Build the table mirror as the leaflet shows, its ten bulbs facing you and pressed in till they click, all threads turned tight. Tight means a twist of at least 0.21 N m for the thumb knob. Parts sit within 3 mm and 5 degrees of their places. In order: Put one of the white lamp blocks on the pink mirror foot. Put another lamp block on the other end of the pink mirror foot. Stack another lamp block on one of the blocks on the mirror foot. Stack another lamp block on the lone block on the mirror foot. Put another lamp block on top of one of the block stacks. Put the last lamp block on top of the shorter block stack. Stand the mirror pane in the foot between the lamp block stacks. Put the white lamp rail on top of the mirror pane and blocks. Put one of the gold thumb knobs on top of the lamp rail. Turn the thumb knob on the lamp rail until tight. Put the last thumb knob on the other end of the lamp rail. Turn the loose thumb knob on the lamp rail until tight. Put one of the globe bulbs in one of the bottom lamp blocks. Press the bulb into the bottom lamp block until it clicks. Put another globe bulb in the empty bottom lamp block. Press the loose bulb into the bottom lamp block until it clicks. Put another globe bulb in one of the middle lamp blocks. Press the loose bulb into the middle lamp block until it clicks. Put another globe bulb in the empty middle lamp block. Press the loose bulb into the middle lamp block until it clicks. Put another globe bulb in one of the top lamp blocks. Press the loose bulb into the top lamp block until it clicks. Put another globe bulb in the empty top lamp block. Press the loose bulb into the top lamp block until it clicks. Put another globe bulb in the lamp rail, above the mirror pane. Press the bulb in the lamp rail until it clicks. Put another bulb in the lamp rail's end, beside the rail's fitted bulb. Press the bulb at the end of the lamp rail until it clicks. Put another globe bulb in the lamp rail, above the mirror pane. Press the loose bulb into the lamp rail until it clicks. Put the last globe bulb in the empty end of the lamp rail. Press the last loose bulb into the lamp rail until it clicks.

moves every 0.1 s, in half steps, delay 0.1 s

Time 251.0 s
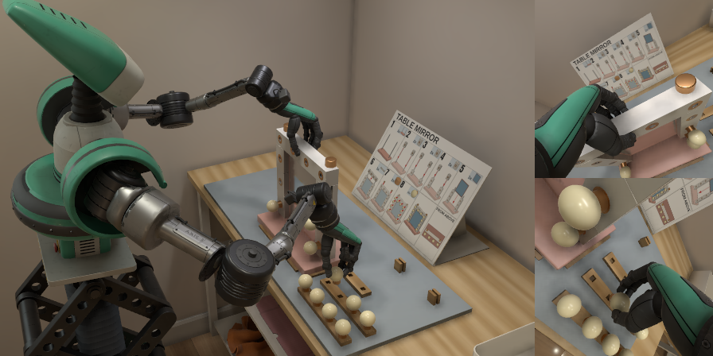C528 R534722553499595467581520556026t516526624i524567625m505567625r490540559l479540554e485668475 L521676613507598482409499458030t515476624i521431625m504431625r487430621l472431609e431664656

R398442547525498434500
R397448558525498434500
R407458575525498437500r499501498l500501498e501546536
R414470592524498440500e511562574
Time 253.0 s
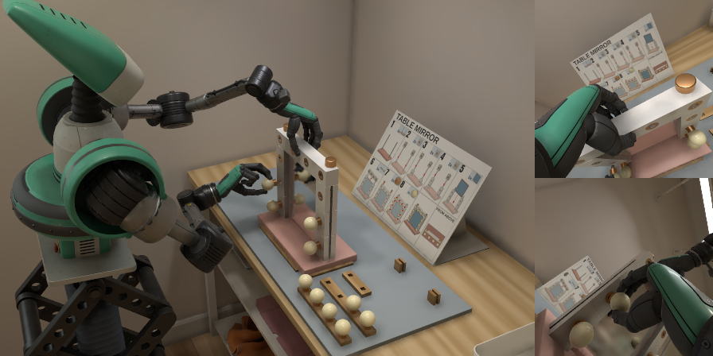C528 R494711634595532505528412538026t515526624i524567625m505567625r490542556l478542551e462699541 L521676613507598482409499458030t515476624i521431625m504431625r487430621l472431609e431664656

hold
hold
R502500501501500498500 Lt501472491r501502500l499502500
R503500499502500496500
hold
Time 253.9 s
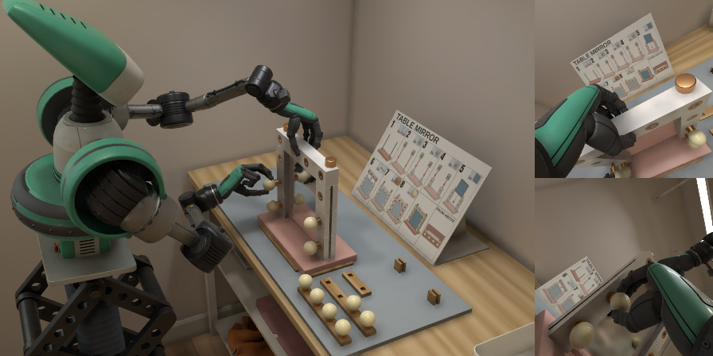C528 R495711634595530506526411537026t515526624i524567625m505567625r490542556l478542551e462699541 L521676613507598482409499458030t515476624i521431625m504431625r487430622l472431609e431664656

R509500504
R511500505
R511500505
R509500504
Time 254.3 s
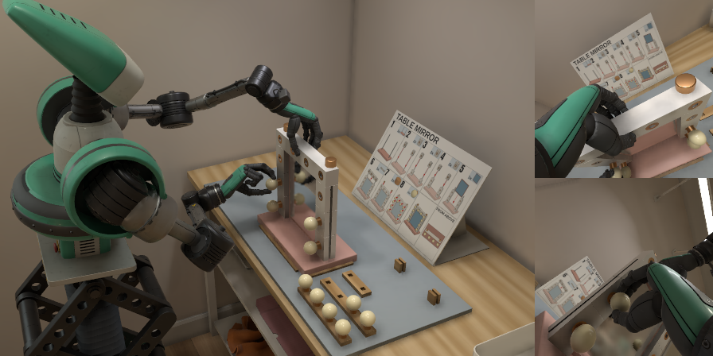C528 R497712635595530506526411537026t515526624i523566625m505567625r490542556l478542551e462698542 L521676613507598482409499458030t515476624i521431625m504431625r487430622l472431609e431664656

hold
Lm501508497r500503499l501503500
R505500503
hold
Rt501512497i499495498m500495498
Rt501500500i500500501m500499500
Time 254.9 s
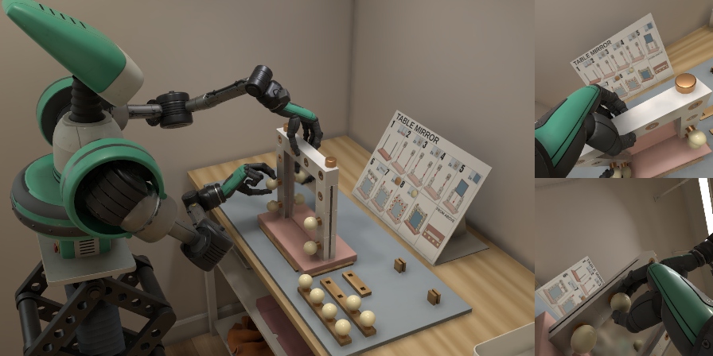C528 R497712635595531506526411537026t514525624i523566625m505567625r490542556l478542551e462698542 L521676613507598482409499458030t515476624i521431625m505431625r487430622l472431609e431664656

R504500500t500499500i500501500m500501500 Lt502471491
Rt500499500i500502500m500502500
Rt500499500i500503500m500503500 Li500514496
Rt500498500i500503500m500503500
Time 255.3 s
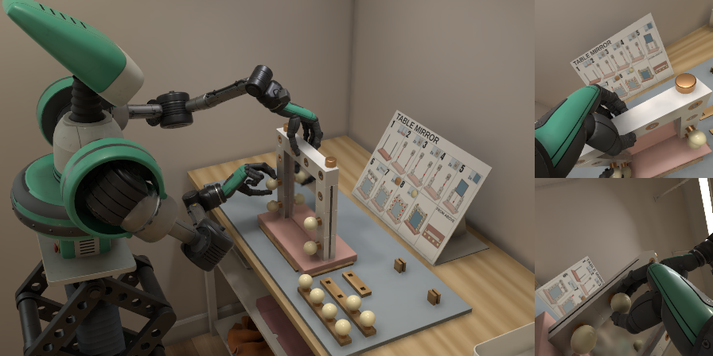C528 R497712635595530506526411537031t514522624i523568625m505569625r490542556l478542551e462698542 L521676613507598482409499458030t515476624i521431625m505431625r487430622l472431609e431664656

Rt501492500i500509500m500508500r500500503l500499503 Lt501472491m500507498
Rt501494500m501507500r500499503
R492498498r500498507l501498506
R481498493r500499505
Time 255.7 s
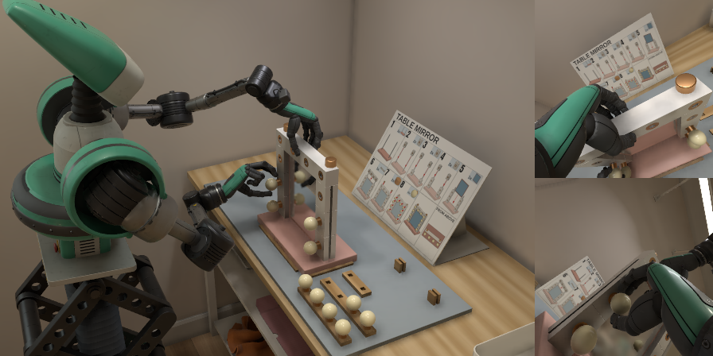C528 R497712635595530506526411537045t515516624i523576625m506577625r490541559l478541554e462698542 L521676613507598482409499458030t515476624i522431625m505431625r487430622l472431609e431664656

R472492489l500500503
R469478490r500500502l500500502
R479470499r500500502 Lt501473492r500502500
R494472508r500500502
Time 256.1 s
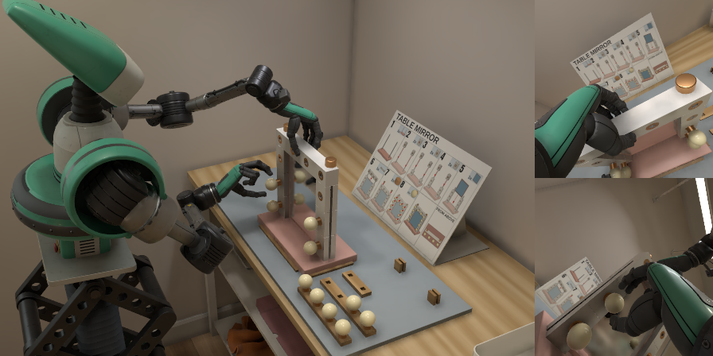C528 R493710634595530506526411537047t515516624i523577625m506577625r490540563l478540558e462699540 L521676613507598482409499458030t515476624i522431625m505431625r487430622l472431609e431664656

R511478514r500500502l501500501 L500500500
R521484517 L496500498
R524488516 L495500497
R520490514 L493500497
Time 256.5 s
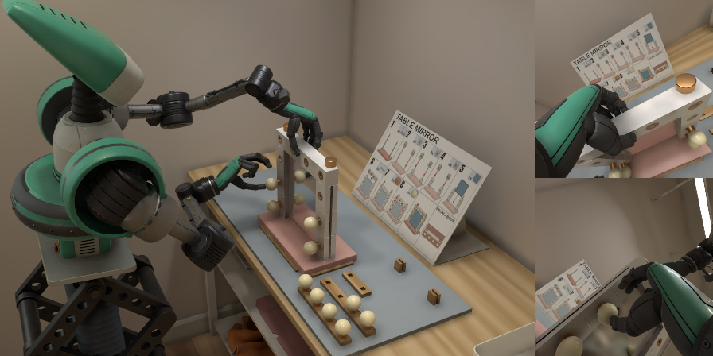C528 R494705636595531506526411537048t513515624i523577625m506577625r490540566l479539559e462698542 L521676613507598482409499458030t515476624i522431625m505430625r487430622l472431609e431664656

R521492512t504503500 L493500497
R523494511t506507500 L491500496t501476492i499514496r500504499l501503499
R523496508t508511501 Lt501477493l501503499
R520498505t509515501 Li499516496m500510497l501503499
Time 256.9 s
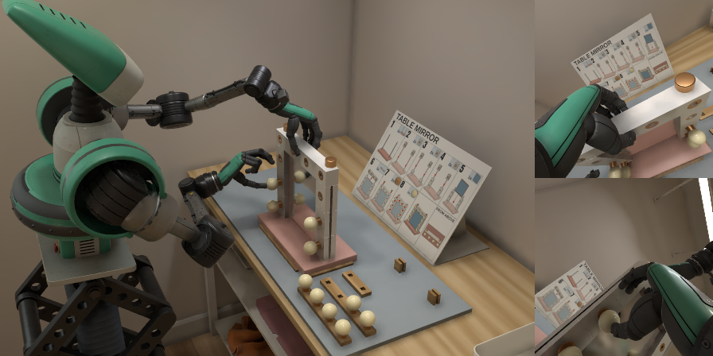C528 R495703638595532505528412537056t508506623i523577625m506577625r490540566l479539559e462697544 L520676613508598482409500458030t515474624i522428625m505428626r487428622l473428609e430665657

R519500502t512518501 Lt502473491i499520495m500512496
R519500502t513520501 Lt502471490m500513496r500506499l500503500
Rt514522500 Li499521494
R519500502503500495500t515524500 Lt501473490i499520494l500503500
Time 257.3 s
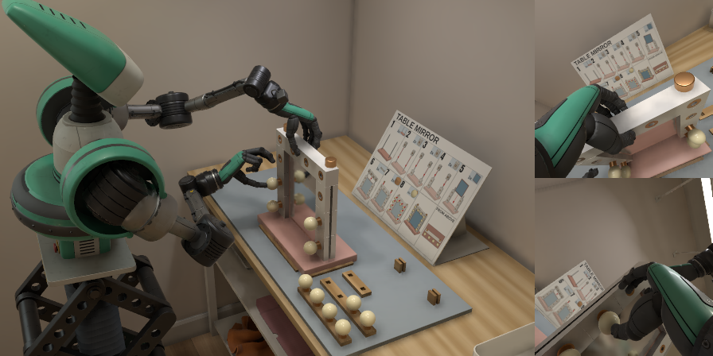C528 R495703639594533505529412538057t509505624i523577625m506577625r490540566l479539559e462697544 L520676613508598482409500458030t515473624i522428626m504428626r487427622l473428609e430665657

Rt516526499 Lt501475491i499520495m500512496
Rt516528498 Lt501476492i499519495
Rt517529497 Lt501477492
R520500505t517531497 Li499518495
Rt518532496 Lt501478493
Rt518534495
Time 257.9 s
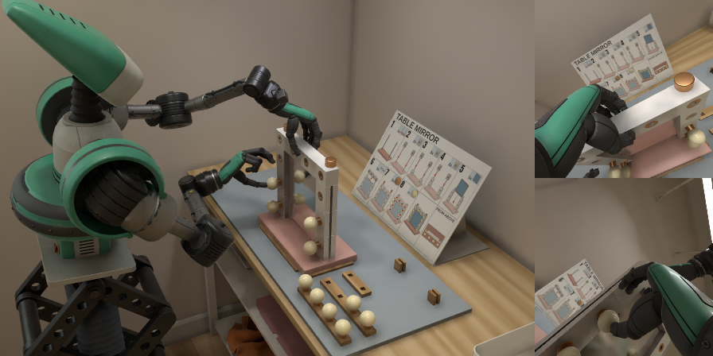C528 R495703638594533504529412538054t510508624i523577625m506577625r490540566l479539559e462697544 L520676613508598482409500458030t515473624i521428626m504427626r487427622l473427609e430665657

R510502498t519535495 L498500499
R492510485t519535494 L504500502
R482510474504498497500t518533494e508508477 L505500503
R479502466502498501500t513528493 Lt501475492
R495494440498502514500t497498500 Lt502473491m500509497r501505499l500502500
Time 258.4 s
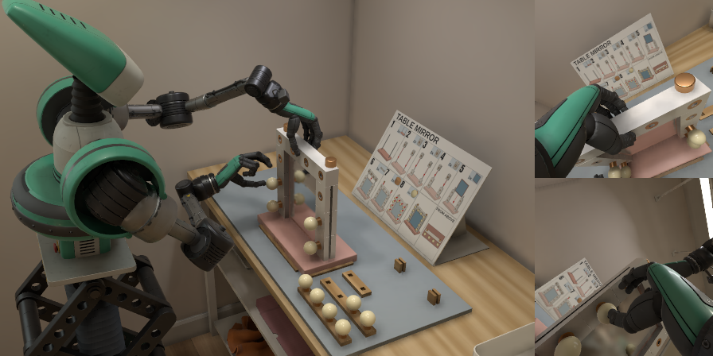C528 R492704634594533504529412538025t528538620i523577625m506577625r490540566l479539559e463698540 L521676613507598482409499458030t515476625i521430625m504430625r487430622l473430609e431664656

R516488410493506530500t488480505 L502500501
R537480389489508541500t487477505e539508403
R545480382488508545500t491484502e536502400
R546480380487510547500e530498404
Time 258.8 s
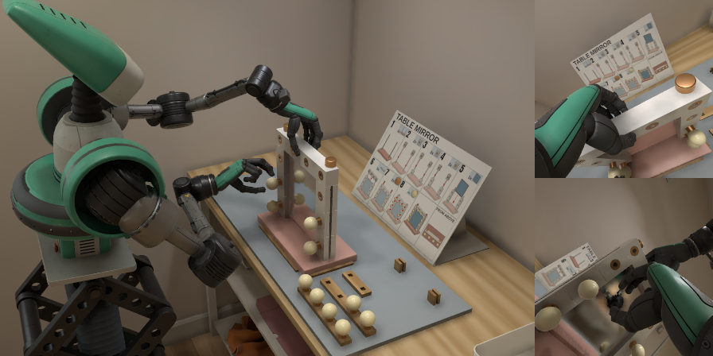C528 R496703616585552500548422541041t517521624i523577625m506577625r490540566l479539559e470700522 L521676613507598482409499458030t515476625i521431625m504430625r487430622l472430609e431664656

R546482380487510547500e522494406
R549484384487510547500e518488411
R554490386488510545500e513484411
R559498389488510545500e510480414
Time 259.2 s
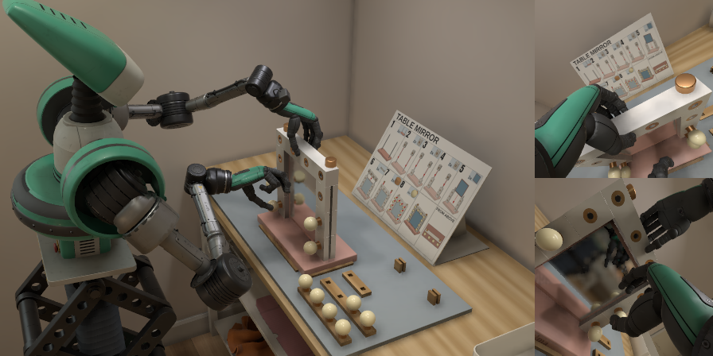C528 R504700592564576489572446543046t515516624i523577625m506577625r490540566l479539559e474698503 L521676613507598482409499458030t515476625i521431625m504430625r487430622l472430609e431664656

R564508389486508544500e507478415
R570518394487508542500e503474419
R574530400487508541500e499472427
R579536407490508540500e499470437
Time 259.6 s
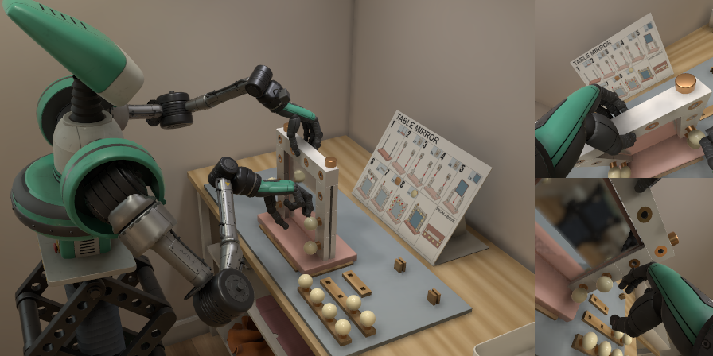C528 R516703570538590479586473543046t515516624i523577625m506577625r490540566l479539559e474693487 L521676613507598482409499458030t515476625i521431625m504430625r487430622l472430609e431664656

R581546412491508538500
R584550416490508535500
R586552417491506533500
R584554420492506531500
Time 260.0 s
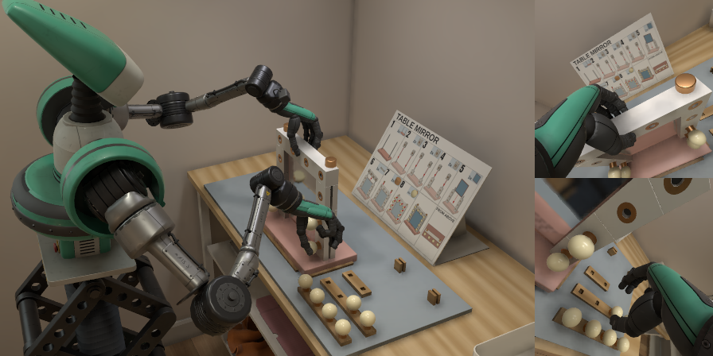C528 R532713552512595471592500539046t515516624i523577625m506577625r490540566l479539559e475689478 L521676613507598482409499458030t515476625i521431625m504430625r487430622l472430609e431664656

R580558425493506530500
R560560442493504523500
R533556467496502514500
R512540488
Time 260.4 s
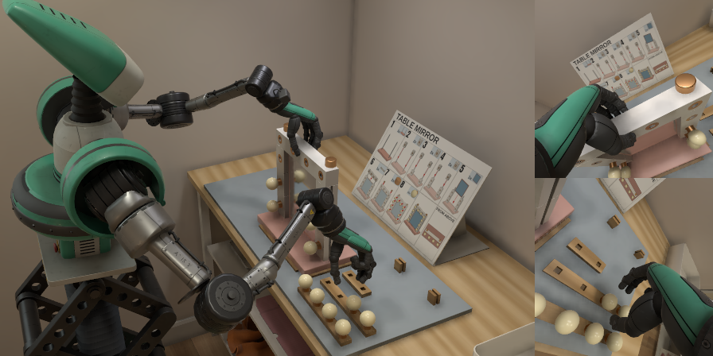C528 R545724538493594467591519535046t515516624i523577625m506577625r490540566l479539559e476687478 L521676613507598482409499458030t515476625i521431625m504430625r487430622l472430609e431664656

R501520498
hold
R499500502
hold
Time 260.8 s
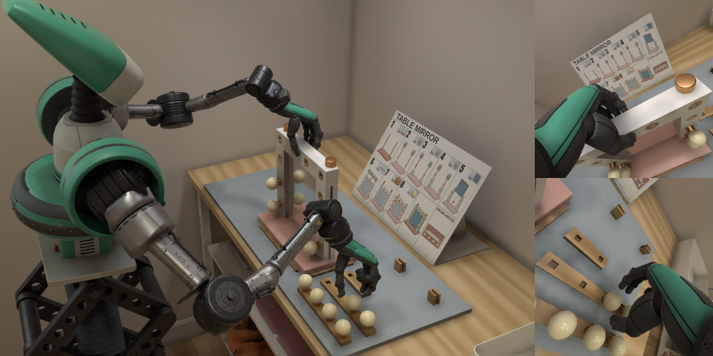C528 R546728538492594466591520535046t515516624i523577625m506577625r490540566l479539559e475688478 L521676613507598482409499458030t515476625i521431625m504430625r487430622l472430609e431664656

R500502500t500503500i500497500m500497500
R501514498t500505500i500495500m500495500
R501528498503498499500t500505500i500495500m500495500
R499534497t500504500i500495500m500495500
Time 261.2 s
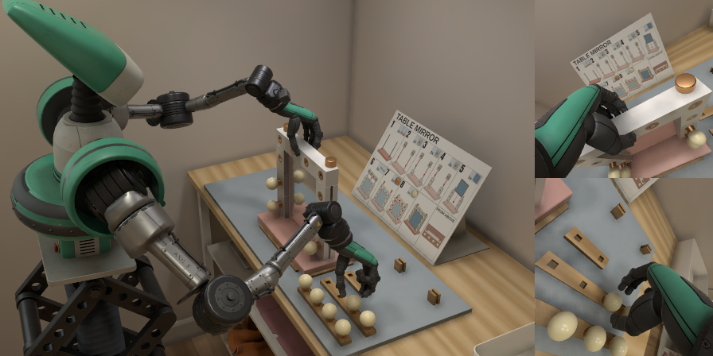C528 R546731537493594467591520536037t515521624i523573625m506573625r490540566l479539559e475688478 L521676613507598482409499458030t515476625i521431625m504430625r487430622l472430609e431664656

R500528496503498499500t500503500i500495500m500495500
R501516498t500503500i500495500m500495500
Rt500503500i500495500m500495500
Rt500499500i500497500m500495500
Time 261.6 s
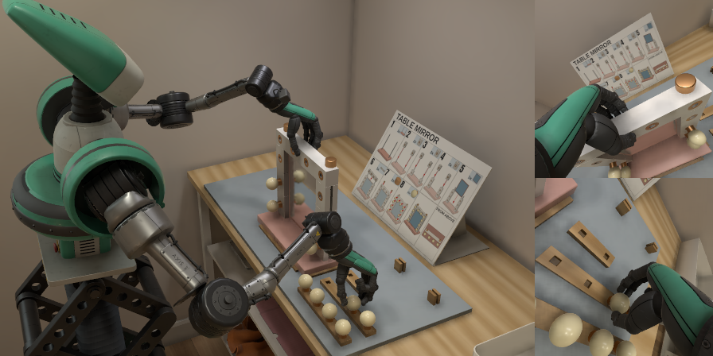C528 R546735537494594468591519537030t515523624i523567626m506568626r490540566l479539559e473689478 L521676613507598482409499458030t515476625i521431625m504430625r487430622l472430609e431664656

Rt501507499i500497499m500497499r500500499
Rt501516496i499493498m500494497r500500497l500500497 Li499514496m501507498r500504499l500502500
Rt502524493i499490497m500491496
Rt502522494r500500497
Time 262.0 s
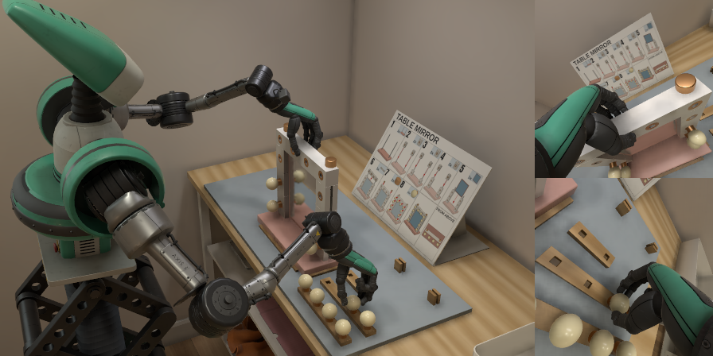C528 R546735537494594468591519537027t515524624i523566625m506566625r490540564l479540558e473689478 L521676613507598482409499458030t515476625i521431625m504430625r487430622l472430609e431664656

R500498500t502522494i499489497m499489496r500500497l501501498
R500486500l501501498
R499468502502500496500r500500497l501501498
R486444516508500484500i498489497m500489496l500500498
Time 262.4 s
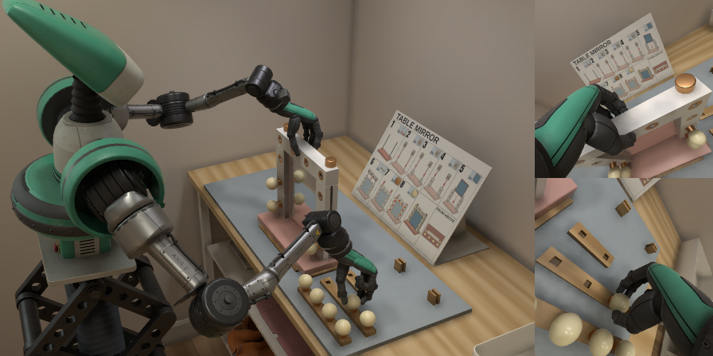C528 R546732537494595468591518537026t515525624i524566625m506566625r490540561l479541555e474689477 L521676613507598482409499458030t515476625i521431625m504430625r487430622l472431609e431664656

R472430531513502468500r500501497l500500498e487490467
R455428549520502452500
R442436561526502439500r500501498l500501498
R434444570530500432500
